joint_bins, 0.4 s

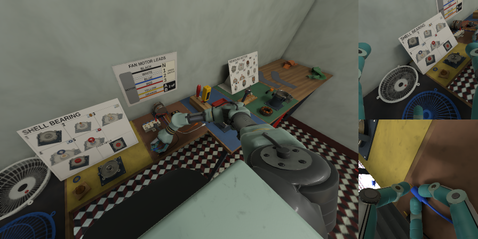R joints 55 44 -87 89 115 -45 130, 473 -118 13, 6 67 -74, -5 -74 -67, 15, tips 0 -23 147, 11 3 144, -12 3 144. L joints -31 45 79 110 -89 100 -152, 283 510 375, 80 -54 -25, -50 -84 21, 142, tips 0 82 147, 71 -41 147, -71 -41 147. Torso joints 444. Base. Head -33 48. Camera 89 -42 676, 57 -37 -74, -54 -84 0

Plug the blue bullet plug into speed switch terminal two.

128 128 128 128 128 128 128 3 128 136 124 123 124 125 132 125 125 128 128 128 128 128 128 128 255 128 128 128 128 128 128 128 128 128 128 128 128 128 128 128
